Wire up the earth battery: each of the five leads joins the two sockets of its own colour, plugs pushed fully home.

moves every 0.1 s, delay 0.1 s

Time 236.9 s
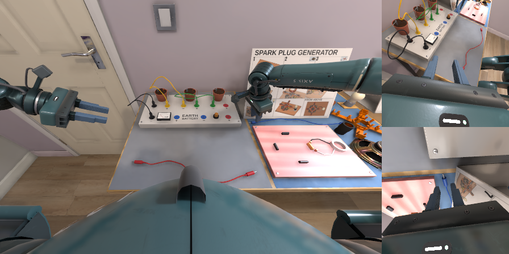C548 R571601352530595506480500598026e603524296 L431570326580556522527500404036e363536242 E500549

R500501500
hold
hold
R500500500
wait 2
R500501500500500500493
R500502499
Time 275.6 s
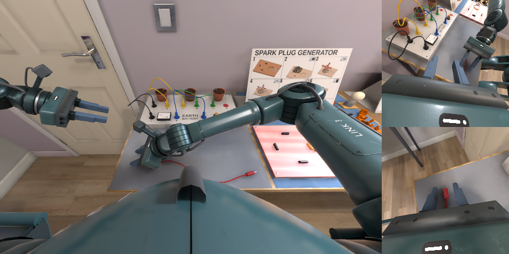C548 R449601304424565507509500600036e562547313 L431570326580555522527501404036e363536242 E500549

R500501500500500500488
R501502499
R502504498
R502504497
R502504498
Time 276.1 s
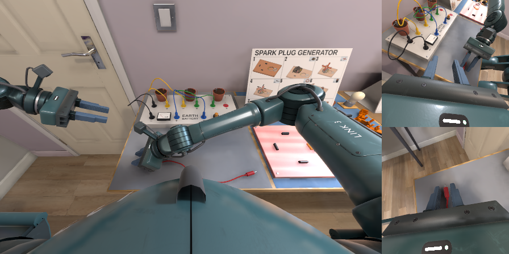C548 R449602303424565507509500600024e563548312 L431570326580556522526501404036e363536242 E500549

R501505499
R501506499
R500505500
R500505500
R500506500
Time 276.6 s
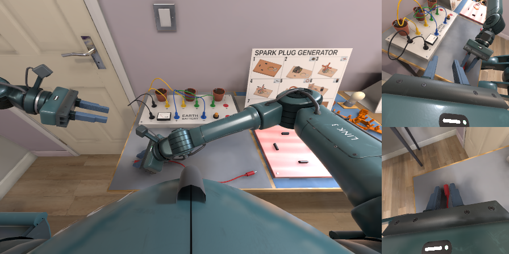C548 R449605303424565507509500600024e563550312 L431570326580556522526501404036e363536242 E500549

R500506500
R500505500
R500505500
R500500500
hold
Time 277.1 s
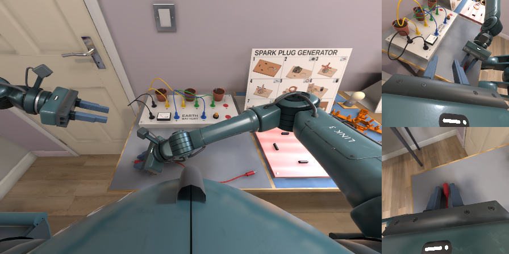C548 R449606303424564507509500600024e563553311 L431570326580556522526501404036e363536242 E500549

hold
hold
hold
hold
R500500500500500500476
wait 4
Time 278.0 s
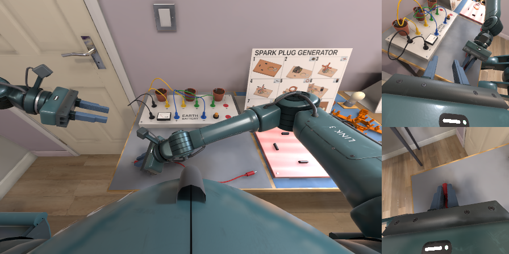C548 R449606303424565507509500600010e563552311 L431570326580556522526501404036e363536242 E500549

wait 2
R500498500
R501496500500499499500
R504491503501498498500
R508486506503496496500
R515480512506494494500
